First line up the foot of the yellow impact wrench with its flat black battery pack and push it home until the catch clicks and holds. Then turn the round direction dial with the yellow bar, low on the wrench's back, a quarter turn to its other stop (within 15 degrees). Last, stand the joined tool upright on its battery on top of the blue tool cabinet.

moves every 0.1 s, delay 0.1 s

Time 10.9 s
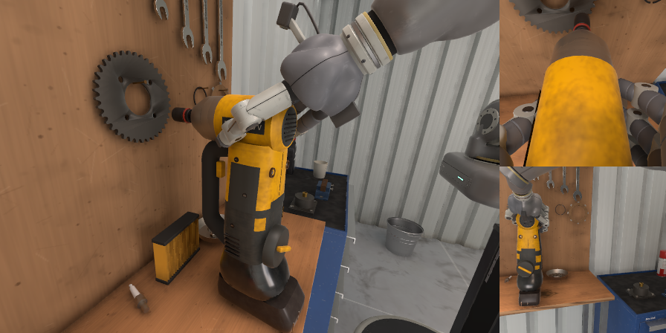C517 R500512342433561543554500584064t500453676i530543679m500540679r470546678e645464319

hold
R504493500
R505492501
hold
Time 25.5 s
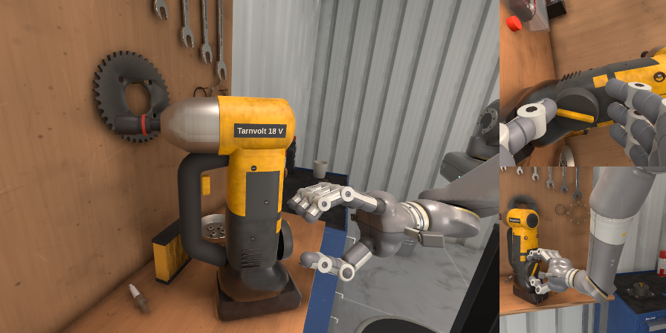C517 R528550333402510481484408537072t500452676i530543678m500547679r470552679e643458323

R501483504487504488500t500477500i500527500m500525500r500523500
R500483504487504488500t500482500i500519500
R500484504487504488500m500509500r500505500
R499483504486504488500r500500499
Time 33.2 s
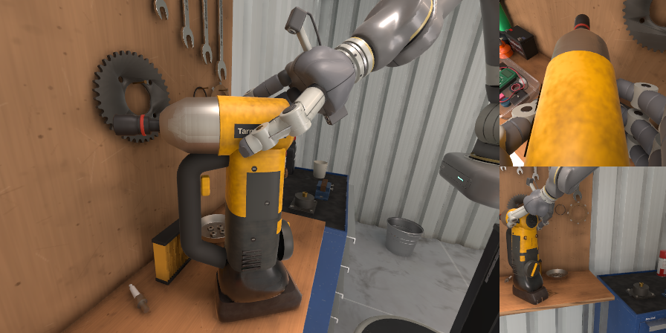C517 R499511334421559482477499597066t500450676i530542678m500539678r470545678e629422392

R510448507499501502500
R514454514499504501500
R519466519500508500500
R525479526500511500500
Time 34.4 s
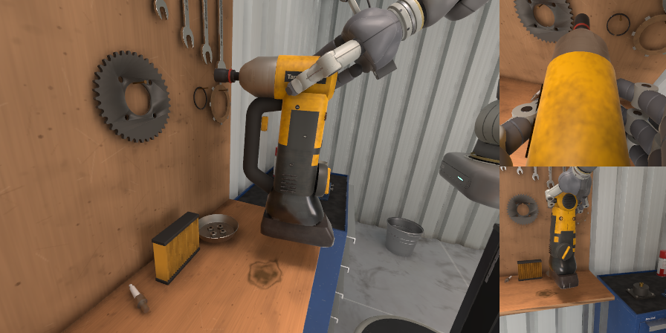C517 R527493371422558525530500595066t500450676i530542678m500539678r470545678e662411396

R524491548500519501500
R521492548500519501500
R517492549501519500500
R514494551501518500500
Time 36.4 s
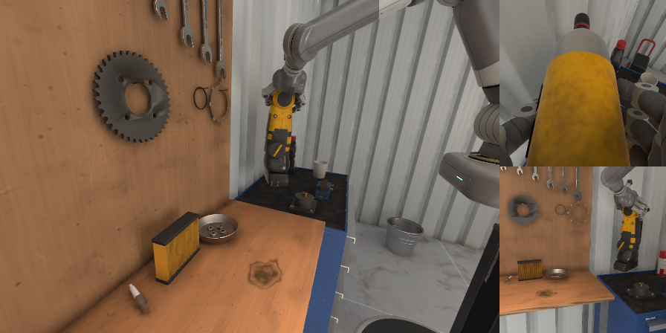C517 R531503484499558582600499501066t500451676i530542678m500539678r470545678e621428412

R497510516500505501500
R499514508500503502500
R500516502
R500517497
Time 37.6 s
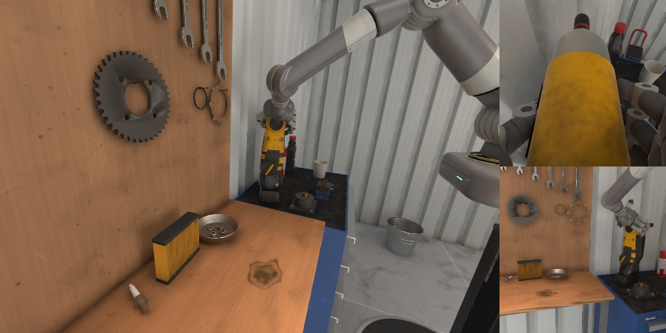C517 R529526492505557582600499494066t500451676i530542678m500539678r470545678e610437418

hold
R502490497
R503488496
R504487496
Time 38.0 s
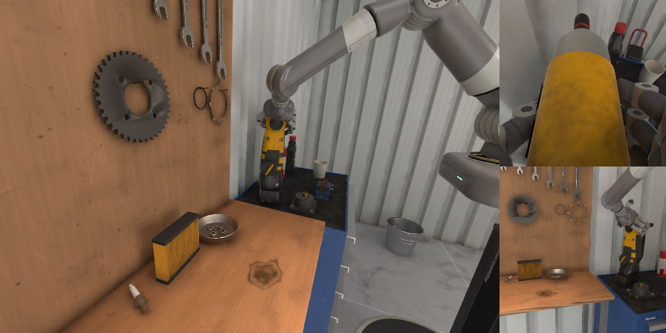C517 R529526492505558582600499494066t500451676i530542678m500539678r470545678e611437417

hold
hold
hold
R501496497
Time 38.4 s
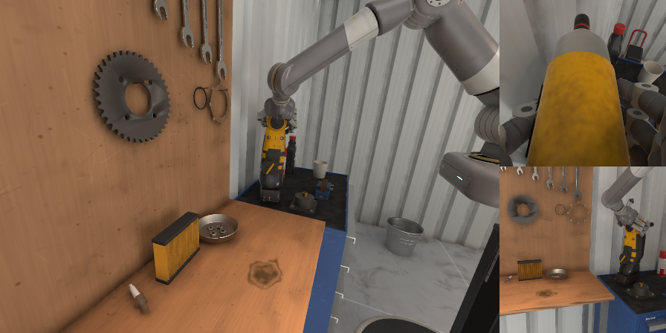C517 R530525491505558582600499494066t500451676i530542678m500539678r470545678e611436417

R502500497500500500500
R502502497500500499500
R502501497500500499500
R502500497
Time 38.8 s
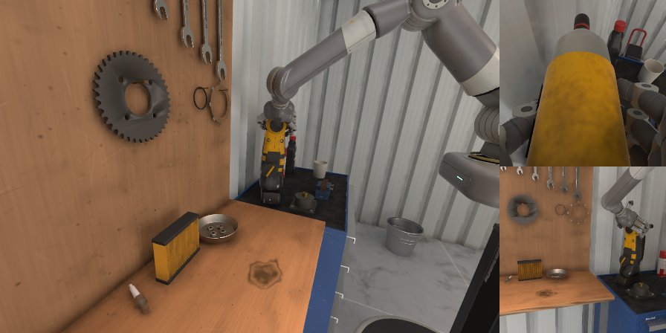C517 R530528492507558581600498494066t500451676i530542678m500539678r470545678e609438418

R502499497500500500500
hold
R501496496
hold
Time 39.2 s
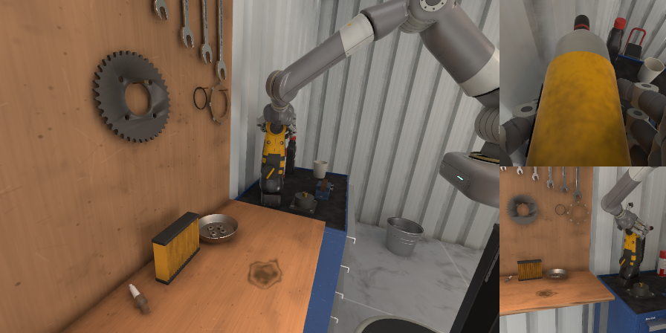C517 R530530492507558581600498493066t500451676i530542678m500540678r470545678e609439418

hold
R501502498500499499500t500519497i500488498m500490498r500490499
R501501498t500499500i500499500m500499500r500499500
R502499497500500499500t500498500i500501500m500501500r500501500
R501498496t500498500i500503500m500503500r500503500
R501498494t500498500i500504500m500504500r500504500
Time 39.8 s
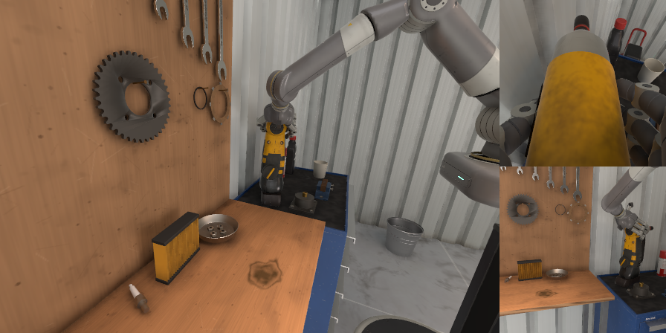C517 R530529492507558581600497494071t500447676i530544679m500541678r470546678e609439418

R501496492t500494500i500511500m500512500r500508500
R500491486t500486500i500516500m500521499r500513500
R500486479t500485499m500517499
R500481472t500492500m500508500
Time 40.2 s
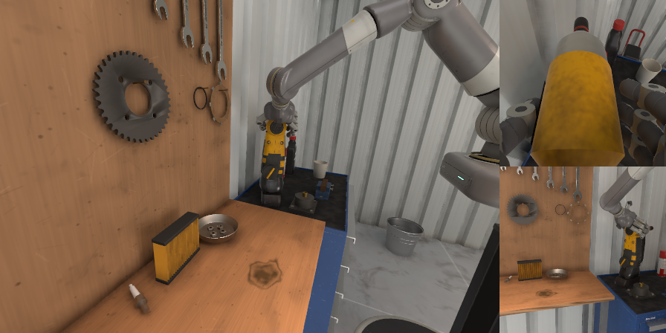C517 R530526487507558581600497494095t500439676i530557679m500557678r470557678e610437415

R500477468t500500499i500502499m500501500
R500476466t500503500
R499476466t500503500
R499477467
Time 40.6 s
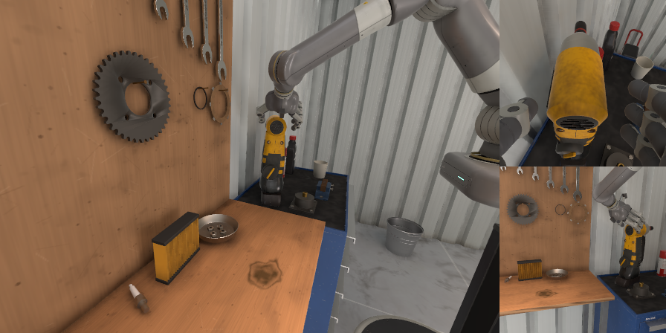C517 R530516472506558581600497494102t500436675i530561678m500561678r470560678e614432409

R499478470
R500482476
R500487484
R500494492
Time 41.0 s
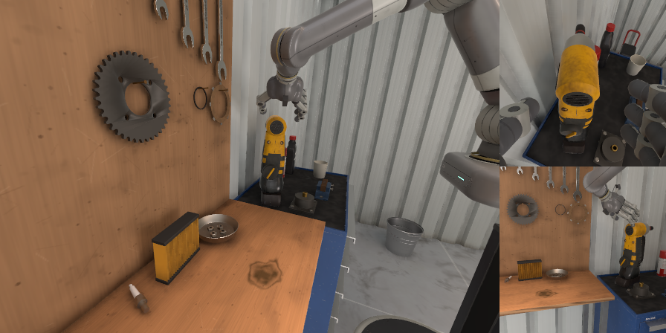C517 R529507460506558581600497494101t500436675i530561678m500561678r470561678e616430404

hold
hold
hold
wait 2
R499500501
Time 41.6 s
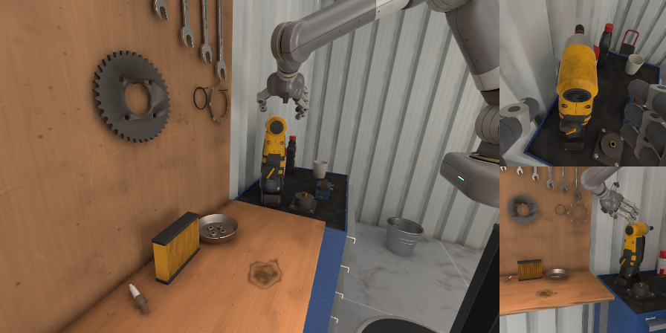C517 R529507459507558581600497494101t500436675i530561678m500561678r470561678e616430404

R498502501
hold
hold
hold
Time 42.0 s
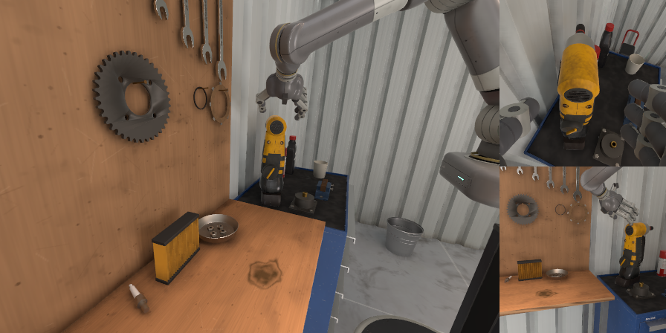C517 R528507459507558581600497494101t500436675i530561678m500561678r470561678e615431404

hold
R500500500
hold
hold
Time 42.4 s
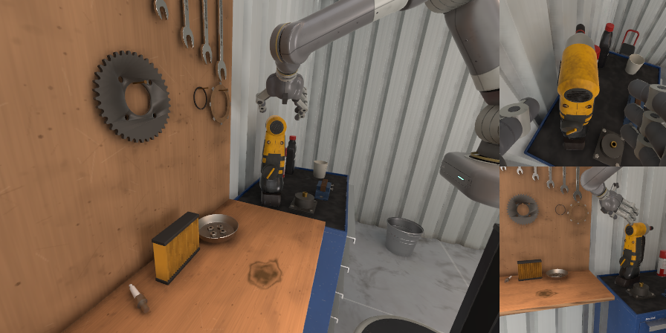C517 R528507459507558581600497494101t500436675i530561678m500561678r470561678e616431404

hold
hold
hold
hold
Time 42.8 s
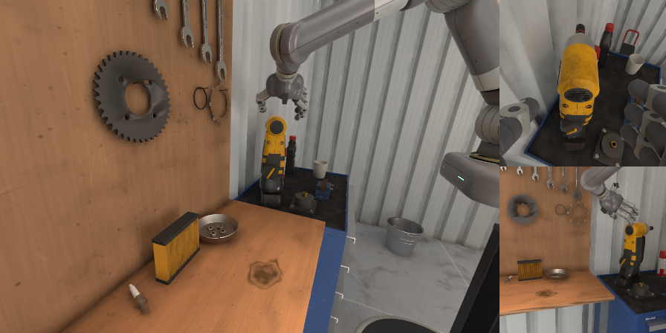C517 R528507459507558581600497494101t500436675i530561678m500561678r470561678e616431404

hold
hold
hold
hold
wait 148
done
